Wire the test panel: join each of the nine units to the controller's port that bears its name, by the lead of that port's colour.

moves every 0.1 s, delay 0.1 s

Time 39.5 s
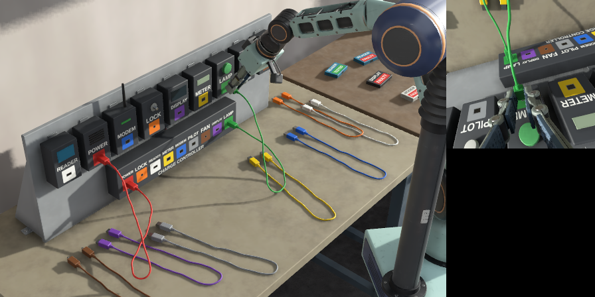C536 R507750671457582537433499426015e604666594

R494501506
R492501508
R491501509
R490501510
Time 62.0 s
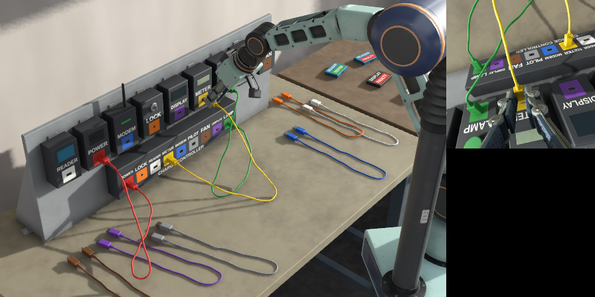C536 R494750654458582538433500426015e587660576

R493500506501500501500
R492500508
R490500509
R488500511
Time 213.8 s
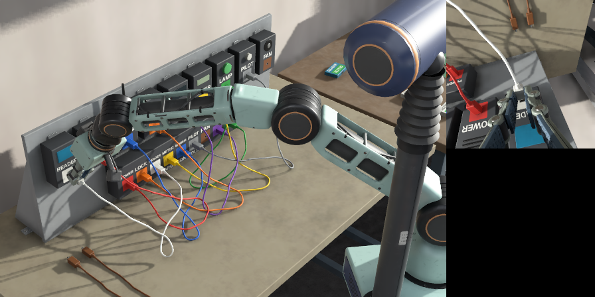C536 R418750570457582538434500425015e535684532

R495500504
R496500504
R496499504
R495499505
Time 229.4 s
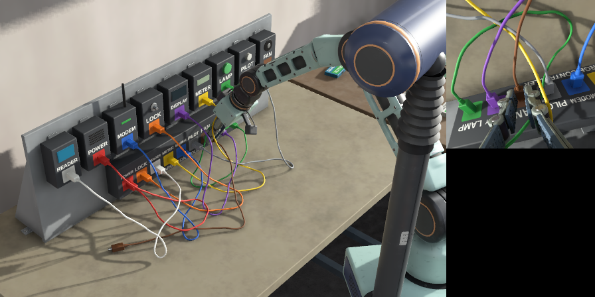C536 R492781656459584536433499425015e575675581

R499503501
R501503499
R502503498
hold
hold
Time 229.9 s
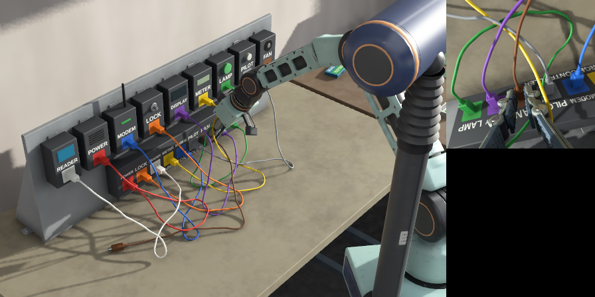C536 R492781656459583536434499425015e575674580

R500500500500500500500
hold
hold
hold
R500500500500500500517
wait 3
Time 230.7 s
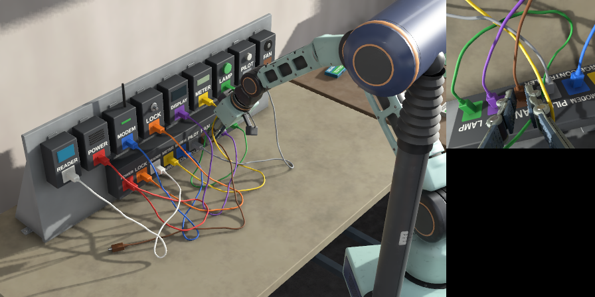C536 R493781656458583536434499425029e576674581

hold
hold
R502498498
R507493493499500499500
R513484487499499499500
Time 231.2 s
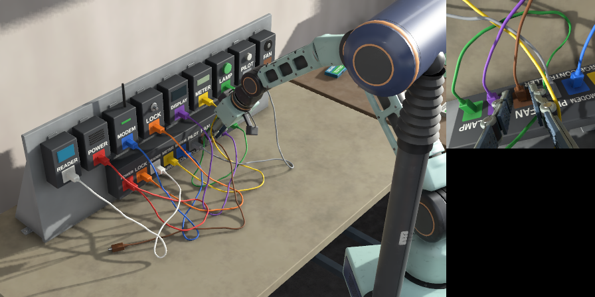C536 R494780654459584535434499425032e577673580

R520474482500497499500
R526468477500494500500
R527466475500492500500
R524468471500491500500
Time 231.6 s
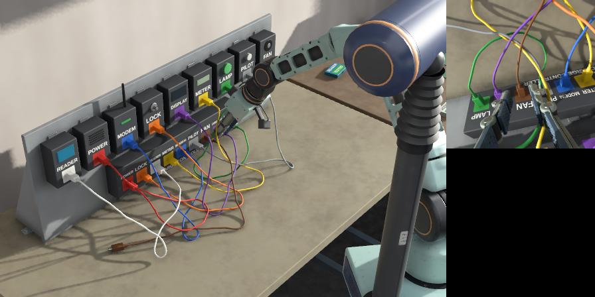C536 R504767645456584533440500420032e590661572

R514474464500489500500
R503482458499486500500
R490491452499484500500
R480498449499484500500
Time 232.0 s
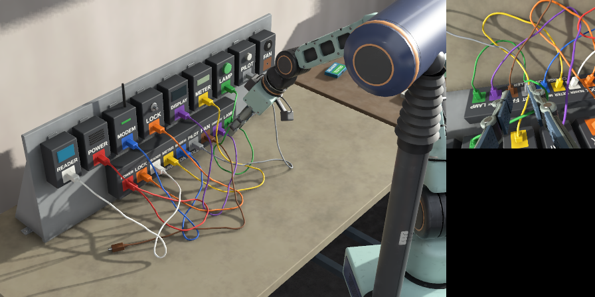C536 R508759631451583526453500412030e601654565

R476501448500484500500
R476502449500483500500
R476502451500483500500
R476502450499484500500
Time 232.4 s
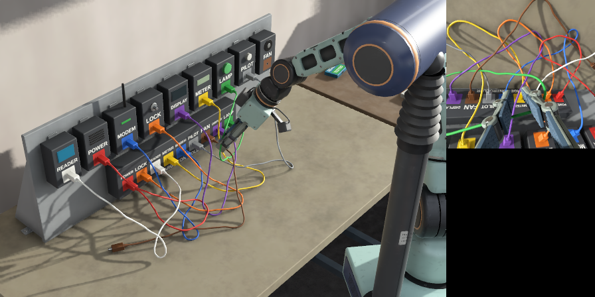C536 R499759610446583514475500403028e601654564

R474502444499483500500
R471502434499482500500
R468502421500480500500
R498497492501500500500 B500500500
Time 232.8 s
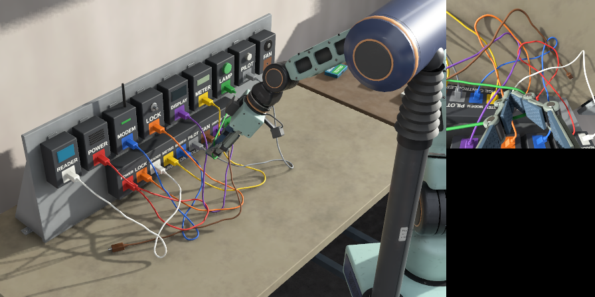C536 R494760604444583505488499401025e602656567

hold
hold
hold
hold
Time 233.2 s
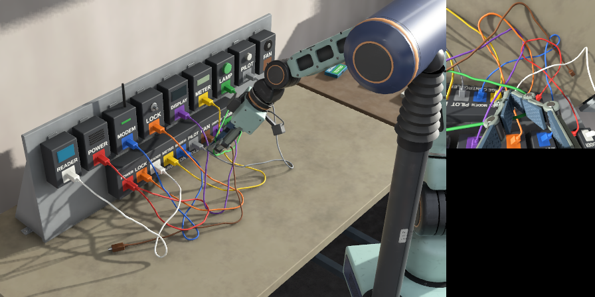C536 R494759606443582506487499401025e603656568

R495500482
R495500483
R495500484
R495500485
R495501486
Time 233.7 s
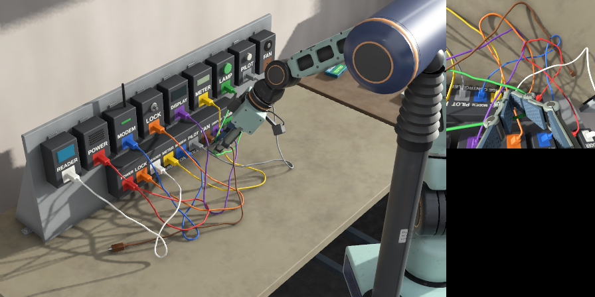C536 R495759606443582507487499401025e603656568

hold
R495500487
hold
R496500488
R496500489
R498500493501500499500
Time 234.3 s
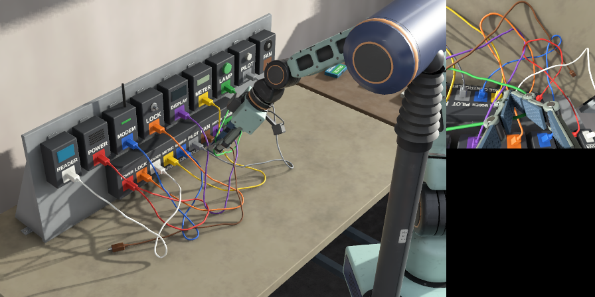C536 R495759607443582506487499401025e603656569

R502501501501505498500
R507501510501509497500
R510501519501512497500
R514501526501513496500
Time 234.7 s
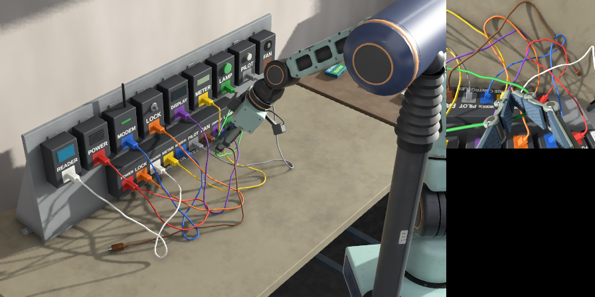C536 R497760610447584512478500402027e600655566

R517501529499513495500
R519501529497512493500
R521501529496510490500
R522501527495508488500
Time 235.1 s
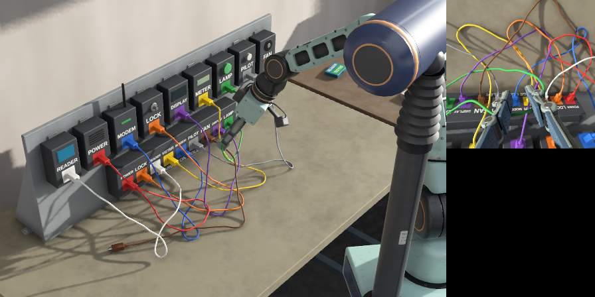C536 R504760622457589518461500408032e596655565

R523501527494508488500
R521501525495507489500
R517501519496506492500
R511500512498504495500
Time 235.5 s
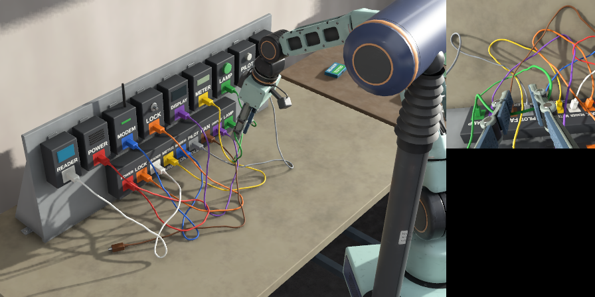C536 R514760635476596514450500413032e592659571

hold
R501500501500500499500
hold
hold
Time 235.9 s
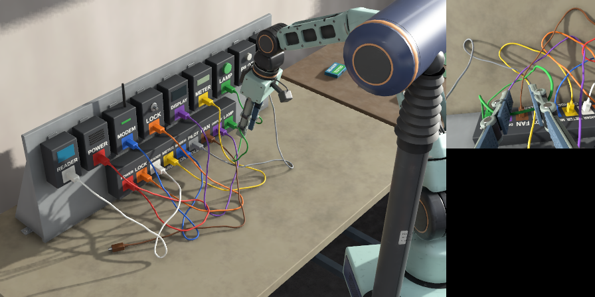C536 R515760636479597513449500414032e591660571

R505499500503501495500
R511497501505502489500
R513496500506502487500
R515496501507503487500
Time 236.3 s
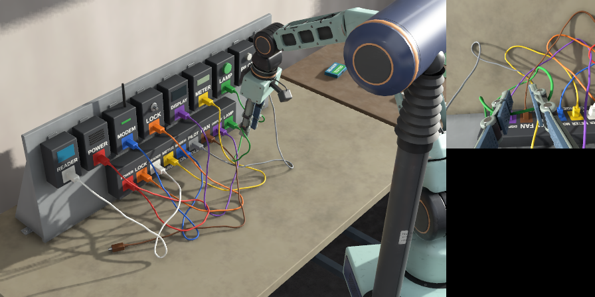C536 R519759636491598520448513415032e587659568

R515496501507503487500
R515496501507502486500
R514497502506502486500
R514497502506503486500
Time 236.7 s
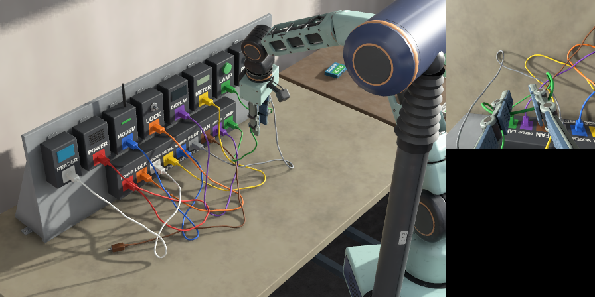C536 R526758637512595530450532420032e581659564

R513497501506503487500
R512497501506502489500
R507497501504501493500
R502499500
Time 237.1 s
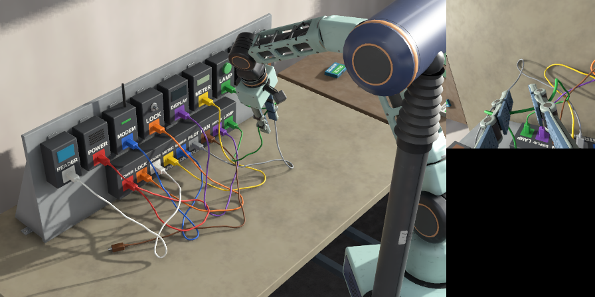C536 R530757638526589537453545424032e576660562

hold
hold
R507501498496502503500
R515503496492504505500
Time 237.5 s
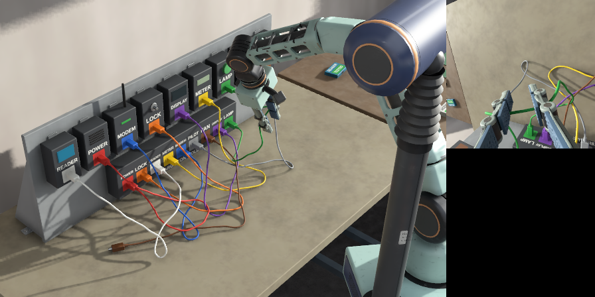C536 R532757637526590535452543424032e577660563

R521503495489505506500
R522503493488505507500
R522503493488505508500
R522503494488505508500
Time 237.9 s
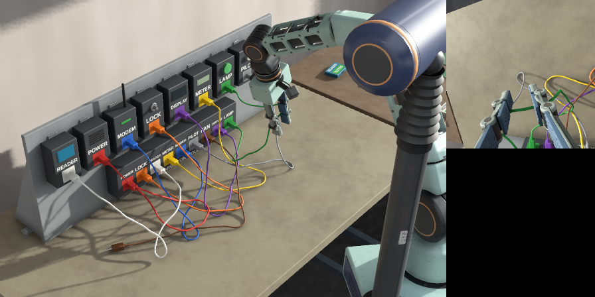C536 R541758635519597517442525422032e586657565

R522503493487505508500
R522503493487506507500
R519502495490505506500
R514502496492503505500
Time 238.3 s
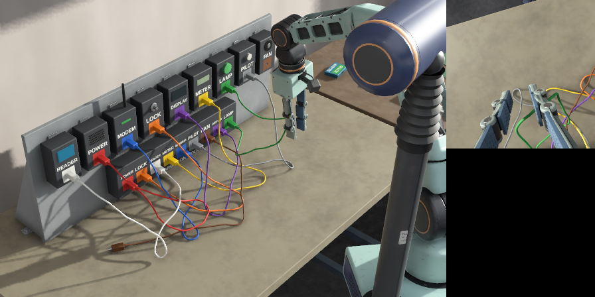C536 R549759632510600500435506424032e594657568

R508501497495502503500
hold
hold
hold
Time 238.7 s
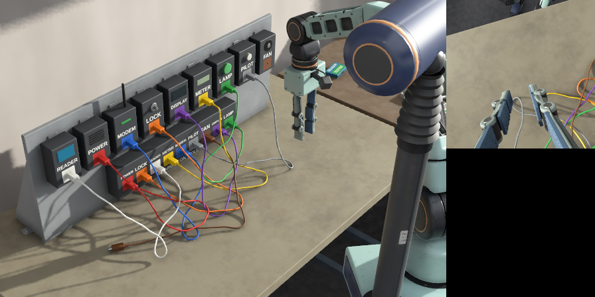C536 R552759631506600494433499426032e595657568

hold
hold
hold
hold
R492500494501497501500
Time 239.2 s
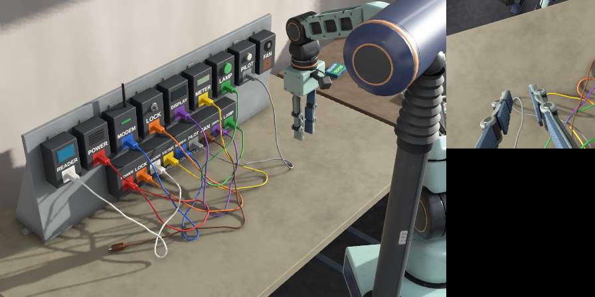C536 R552759631506600494433499426032e595657568

R484499487502494503500
R474498479503491506500
R467498474503488508500
R463498470504486508500
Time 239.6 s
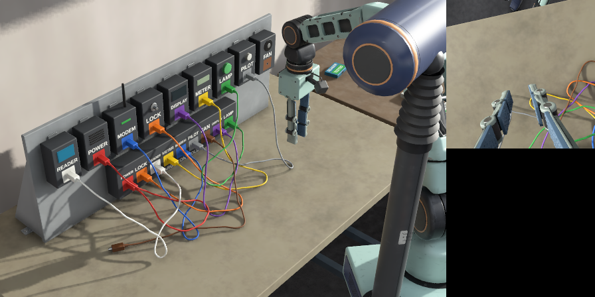C536 R544759624500600497442498419032e596654563

R459498468504486509500
R459497467504486509500
R461498469504486509500
R460498468504485509500
